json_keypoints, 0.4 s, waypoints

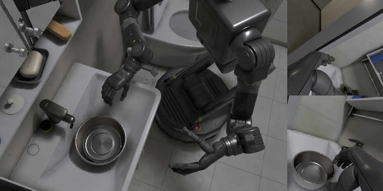R 529 71 817, 38 33 -86, 88 16 45, 48, tips 15 15 125, 21 78 125, 4 79 125, -12 79 122, -28 81 109. L 441 395 1019, 67 -74 -1, -72 -66 23, 96, tips 15 12 123, 21 -106 124, 4 -106 125, -13 -107 122, -28 -104 102. Camera 653 541 1838, -21 -39 -90, -90 43 2
{"right": {"points": [483.6, 32.2, 921.1, 499.6, 65.9, 802.1, 559.2, 77.0, 832.6], "thumb": [14.9, 15.4, 124.5], "index": [21.0, 77.9, 125.2], "middle": [4.1, 78.5, 125.4], "ring": [-12.4, 79.3, 121.7], "little": [-27.6, 81.1, 109.0]}, "left": {"points": [360.1, 483.6, 1021.0, 399.5, 356.8, 1032.8, 482.6, 433.2, 1006.0], "thumb": [15.0, 11.9, 123.1], "index": [21.1, -105.6, 124.2], "middle": [4.0, -106.2, 125.3], "ring": [-12.6, -106.9, 121.5], "little": [-28.2, -104.4, 102.2]}}

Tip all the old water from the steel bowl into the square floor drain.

{"right": {"points": [490.7, 111.3, 851.6, 511.0, 119.3, 728.8, 568.1, 141.0, 758.4], "thumb": [15.1, 15.7, 124.6], "index": [21.0, 78.1, 125.2], "ring": [-12.5, 79.2, 121.7]}, "left": {"points": [360.1, 483.6, 1020.7, 399.4, 356.8, 1032.4, 482.6, 433.2, 1005.8]}}
